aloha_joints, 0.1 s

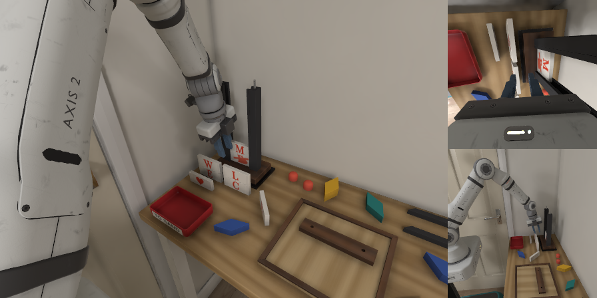R joints -20 36 104 -12 29 -55, 612 175 135, 23 -3 -97, 97 -10 23, 26. Torso joints 536. Base. Camera 113 -180 526, 68 49 -54, 54 -84 -8
[-0.345, 0.623, 1.810, -0.206, 0.512, -0.956, 0.24, 0.536, 0.000, 0.000, 0.000]

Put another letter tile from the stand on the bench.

[-0.337, 0.623, 1.800, -0.212, 0.517, -0.959, 0.24, 0.536, 0.000, 0.000, 0.000]
